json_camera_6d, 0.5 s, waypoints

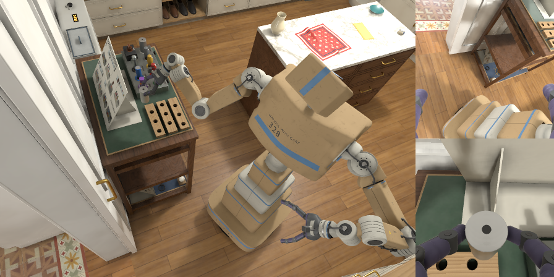R -329 -250 1475, -74 55 39, -36 -81 46, 38, tips 0 -26 145, 0 28 146. L 295 322 1099, -72 4 70, 3 -100 9, 126, tips 0 75 146, 0 -74 147. Base. Camera 2224, 8 -52 -85
{"right": {"position": [-0.329, -0.250, 1.475], "rotation": [-0.573, -0.201, -0.794, -0.357, -0.811, 0.463], "gripper": 0.038, "thumb": [0.000, -0.026, 0.145], "index": [0.000, 0.028, 0.146]}, "left": {"position": [0.295, 0.322, 1.099], "rotation": [-0.698, -0.090, -0.711, 0.033, -0.995, 0.093], "gripper": 0.126, "thumb": [0.000, 0.075, 0.146], "index": [0.000, -0.074, 0.147]}, "base": [0.000, 0.000, 0.000]}

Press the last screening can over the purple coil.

{"right": {"position": [-0.363, -0.385, 1.529], "rotation": [-0.610, -0.299, -0.734, -0.188, -0.845, 0.500], "gripper": 0.023, "thumb": [0.000, 0.007, 0.128], "index": [0.000, -0.022, 0.117]}, "left": {"position": [0.295, 0.321, 1.099], "rotation": [-0.698, -0.090, -0.710, 0.032, -0.995, 0.094], "gripper": 0.126, "thumb": [0.000, 0.075, 0.146], "index": [0.000, -0.074, 0.147]}, "base": [0.000, 0.000, 0.000]}
